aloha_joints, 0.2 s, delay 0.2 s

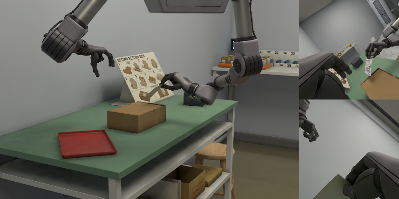R joints -13 7 85 135 -55 -128, 410 -73 1029, 69 63 -34, 26 22 94, 0, tips 15 43 123, 21 53 125, 5 53 124, -12 43 56, -28 41 51. L joints -19 42 129 81 -53 -47, 367 215 1123, 20 -37 -91, -43 80 -42, 72, tips 15 -3 125, 24 -91 126, 5 -91 125, -11 -40 66, -27 -38 60. Torso joints 689. Base. Camera -1461 630 1379, 93 -32 -21, -32 -95 0
[-0.333, 0.729, 2.255, 1.415, -0.920, -0.821, 0.75, 0.015, -0.003, 0.125, 0.024, -0.091, 0.126, 0.005, -0.091, 0.125, -0.011, -0.040, 0.066, -0.027, -0.038, 0.060, -0.233, 0.119, 1.479, 2.348, -0.958, -2.228, 0.00, 0.015, 0.043, 0.123, 0.021, 0.053, 0.125, 0.005, 0.053, 0.124, -0.012, 0.043, 0.056, -0.028, 0.041, 0.051, 0.689, 0.000, 0.000, 0.000]

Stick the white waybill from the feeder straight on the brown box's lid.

[-0.330, 0.723, 2.255, 1.411, -0.925, -0.820, 0.75, 0.015, -0.003, 0.125, 0.025, -0.091, 0.126, 0.005, -0.091, 0.125, -0.011, -0.040, 0.067, -0.027, -0.038, 0.060, -0.231, 0.121, 1.479, 2.350, -0.959, -2.229, 0.00, 0.018, 0.060, 0.116, 0.020, 0.040, 0.120, 0.005, 0.046, 0.121, -0.012, 0.042, 0.055, -0.028, 0.041, 0.051, 0.689, -0.032, 0.072, -0.025]
